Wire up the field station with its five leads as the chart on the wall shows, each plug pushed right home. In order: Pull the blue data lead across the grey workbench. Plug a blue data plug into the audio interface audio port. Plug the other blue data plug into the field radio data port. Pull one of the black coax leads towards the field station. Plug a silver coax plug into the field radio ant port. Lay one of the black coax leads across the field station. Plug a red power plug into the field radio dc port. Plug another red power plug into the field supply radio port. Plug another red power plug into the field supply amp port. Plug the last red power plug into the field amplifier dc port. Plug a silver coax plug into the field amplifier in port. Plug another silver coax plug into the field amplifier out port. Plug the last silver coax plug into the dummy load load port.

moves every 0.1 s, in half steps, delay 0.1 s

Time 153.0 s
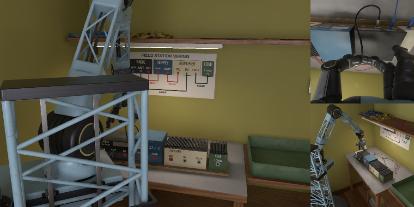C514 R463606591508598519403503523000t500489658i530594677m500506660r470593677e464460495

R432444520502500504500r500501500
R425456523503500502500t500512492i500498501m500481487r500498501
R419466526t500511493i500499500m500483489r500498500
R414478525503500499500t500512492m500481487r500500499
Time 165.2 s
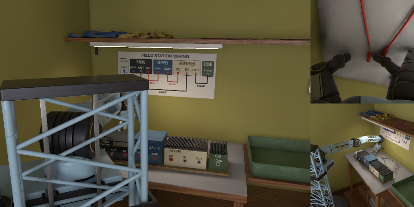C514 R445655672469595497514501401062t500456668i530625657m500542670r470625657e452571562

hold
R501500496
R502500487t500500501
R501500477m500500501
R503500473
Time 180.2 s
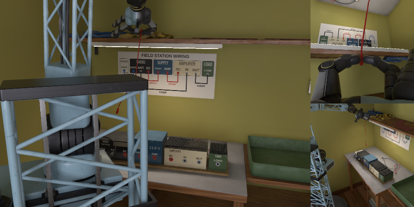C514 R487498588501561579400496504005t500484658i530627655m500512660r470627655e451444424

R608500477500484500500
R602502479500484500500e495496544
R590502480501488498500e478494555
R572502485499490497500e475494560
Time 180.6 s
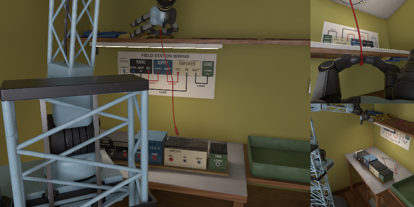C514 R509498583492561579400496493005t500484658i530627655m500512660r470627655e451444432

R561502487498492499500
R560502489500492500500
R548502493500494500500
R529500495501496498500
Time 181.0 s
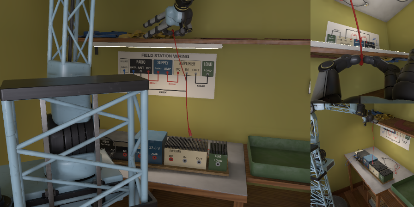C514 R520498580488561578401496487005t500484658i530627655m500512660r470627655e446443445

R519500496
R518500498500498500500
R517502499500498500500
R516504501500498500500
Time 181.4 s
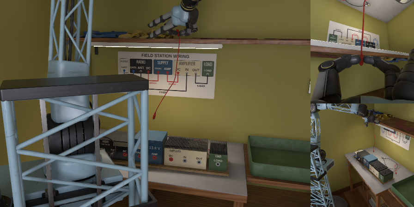C514 R525498580486561578401497485005t500484658i530627655m500512660r470627655e443444454

R518500495500498500500
R518500495500498500500e511504517
R516502498500498500500e519502503
R517500497500498500500e522502500
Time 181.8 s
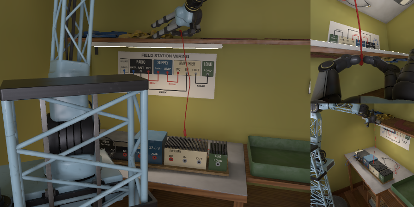C514 R529499579485561578401497483005t500484658i530627655m500512660r470627655e445445460

R514500500e520500499
R512502503500498500500e521500497
R513500502e519500496
R514500500e519502496
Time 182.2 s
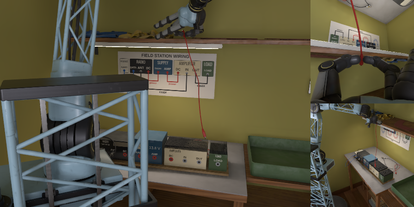C514 R532499579484561577402497482005t500484658i530627655m500512660r470627655e448445460

R512502500e518502498
R511502502500498500500e518502498
R512500503e518502498
R513500502e517502499
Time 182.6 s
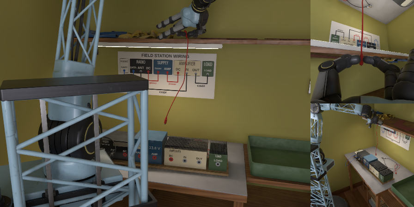C514 R534499580483561577402496481005t500484658i530627655m500512660r470627655e452446459

R512502500e517502499
R512502500500498500500e517502499
R513502502e519502500
R515502503e519502500
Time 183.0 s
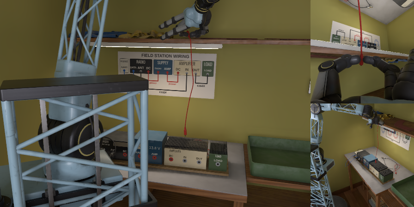C514 R537500580482561577402497480005t500484658i530627655m500512660r470627655e456446459

R516504505e521504501
R520512513e529506507
R521522519e533506507
R513530516e532506499
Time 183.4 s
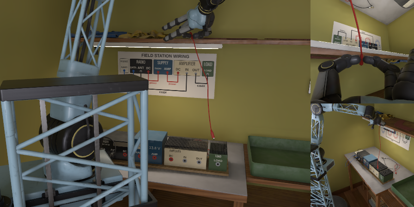C514 R541502582482561577402496480005t500484658i530627655m500512660r470627655e461447459

R503530509e525504490
R499528502498500499500e520502487
R499528502e520502487
R501530506e522502488
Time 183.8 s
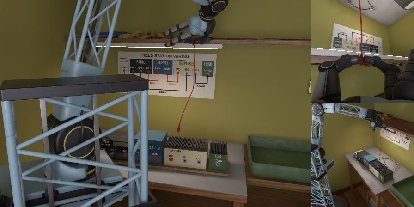C514 R542509584482562576402497480005t500484658i530627655m500512660r470627655e467448458

R501530506e523504491
R494540506498500499500e519504489
R475576510496504499500e514502485
R451604516494510498500e503498488
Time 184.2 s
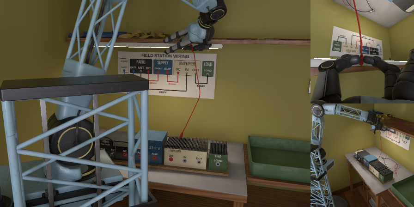C514 R541517585482563576402497480005t500484658i530627655m500512660r470627655e471449455

R428610522491516499500e483494496
R414600525491520499500
R409594526490520501500
R407590525488520504500
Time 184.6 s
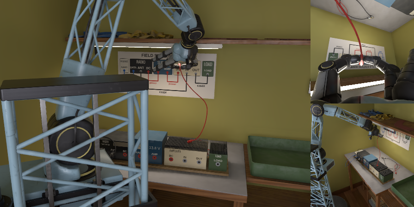C514 R526541590491567574400496492005t500484658i530627655m500512660r470627655e469448454

R404588526487520506500
R401584526486520507500
R405580524486518510500e500506529
R411578523488518511500e514510530
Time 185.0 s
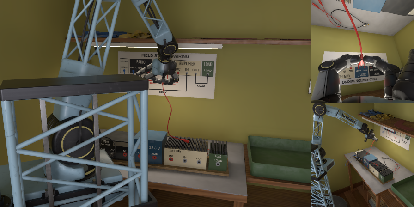C514 R505560596498573568401491507005t500484658i530627655m500512660r470627655e465448459

R415578516487516513500e519512536
R411580511485512516500e519516544
R418584497480508523500e524520547
R429590480479502529500e535522545
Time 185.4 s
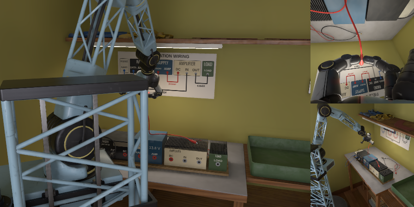C514 R486578600496580560404481519005t500484658i530627655m500512660r470627655e469450467

R444588458476496532500e556526534
R455584442477490535500e574532522
R466574425480488535500
R471568412485490533500
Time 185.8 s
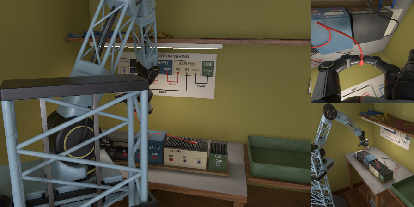C514 R473599587472585544411460521005t500484658i530627655m500512660r470627655e484458475

R479566400489490531500
R485566395491490528500
R488572413494494524500
R487582436497496519500
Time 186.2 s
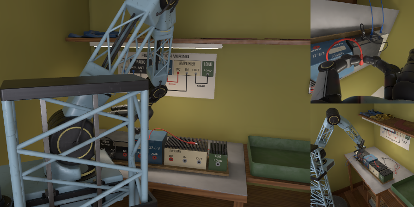C514 R468611568455581537418446519005t500484658i530627655m500512660r470627655e499463471

R488588456499496516500
R488586478501498510500
R484582495500500507500
R481580507501502506500
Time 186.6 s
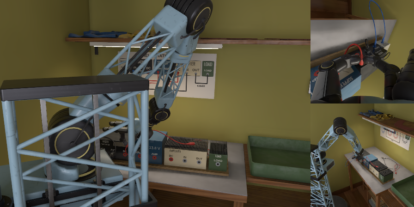C514 R465630560446576536424437517005t500484658i530627655m500512660r470627655e522481471

R475574520
R471560526
R472538525500500500500
R483518515
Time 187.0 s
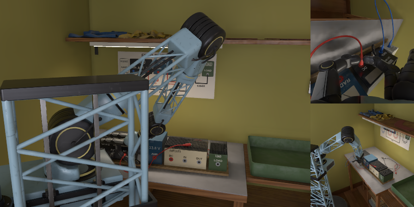C514 R458645565444574536426435517005t500484658i530627655m500512660r470627655e535502481

R494506506
hold
hold
hold
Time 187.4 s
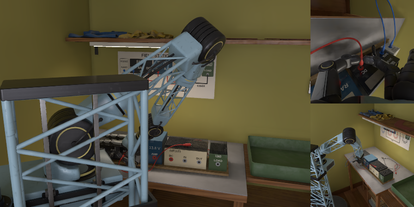C514 R457646566444574537426435517005t500484658i530627655m500512660r470627655e536503482

R500498500e492492505
R503496502497498501500e482482512
R507494504e476478515
R508494505496498499500e476478515
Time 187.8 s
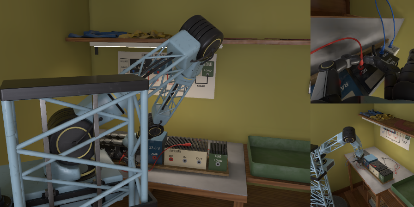C514 R458646566443574536426435517005t500484658i530627655m500512660r470627655e534501483

R506496506e482486512
R500500507
R498502506
R499502504
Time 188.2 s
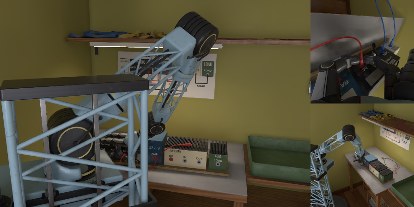C514 R459645568443575534426436518005t500484658i530627655m500512660r470627655e531498486

R499502504
R498502506
R500502507
R500500500
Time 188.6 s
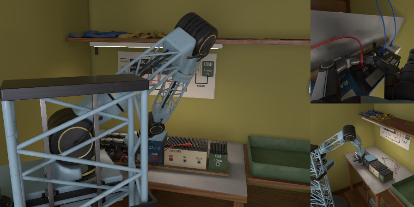C514 R459646569443575534426436518005t500483658i530627655m500511660r470627655e530499487

hold
hold
hold
hold
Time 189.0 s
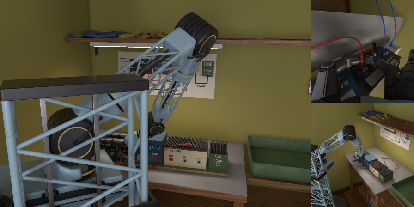C514 R459646569443575534425436518005t500484658i530627655m500511660r470627655e530499487

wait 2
R501498506
R504498512502500501500
R503500517
R503500517503502499500
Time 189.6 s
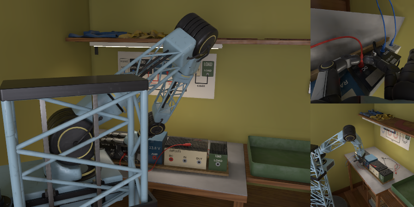C514 R459646569443575534426435518005t500483658i530627655m500511660r470627655e531499487

R505500515
R505498515
hold
hold
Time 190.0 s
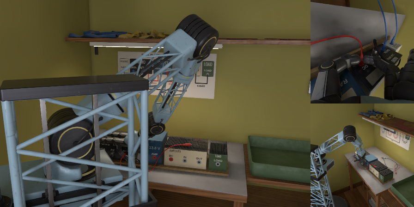C514 R459646571443575535426435518004t500483658i530627655m500511660r470627655e531500487

hold
R503498509
hold
hold
R504498512
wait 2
R500498500t500511493m500482488
R500496500t500502499m500496498
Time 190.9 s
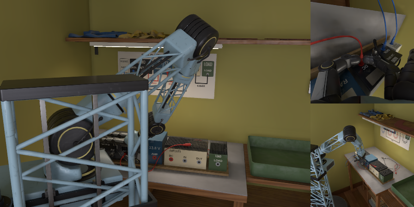C514 R459646571443575535426435518005t500483658i530627655m500511660r470627655e531500488

Rt500499500m500501500
hold
R500498500t500499500
Rt500498500m500502500
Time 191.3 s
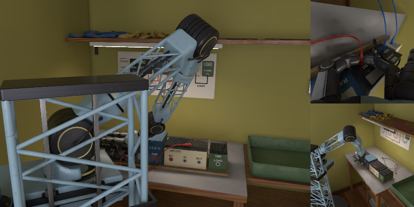C514 R459645571444575535426435518007t500482659i530627655m500512660r470627655e531500487

Rt500495500m500504500
Rt500493500i500499501m500509500r500499501
Rt500491500m500511500
Rt500495500
Rt500497499i500499501r500499501
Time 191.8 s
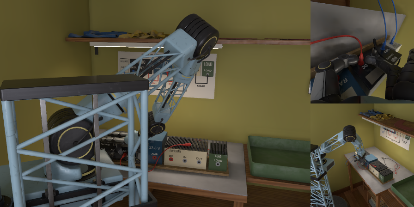C514 R459645571444575535426435518020t500476659i530626655m500520660r470626656e531500487

hold
R501498498t500502500i500499501m500498500
R509488494
R518472488
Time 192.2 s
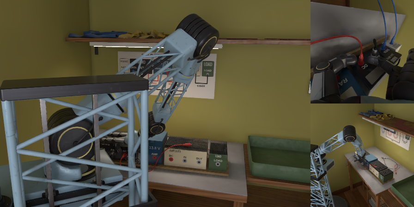C514 R459645571444575535426435518027t500474658i530625656m500524660r470625657e531500487

R531444482499500497500t500501500e474442459
R539422477499500494500e454416446
R533408483498500489500e434404447
R520404494495500485500e424406452
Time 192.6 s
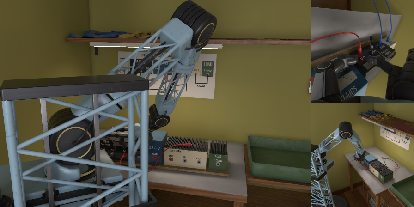C514 R467632567446576536424438518023t500476658i530625657m500522660r470625657e522483475

R518408502493504481500e414410456
R525416502494512477500e406414458
R534426503494520477500e402422464
R553450503494532477500e399434479
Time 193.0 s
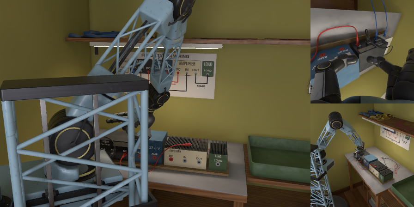C514 R471615567458584535417449524023t500476658i530625657m500522660r470625657e507468468

R571476501493542478500
R578492498493546481500
R576498497493546481500e431474514
R569500497494542484500e445484519
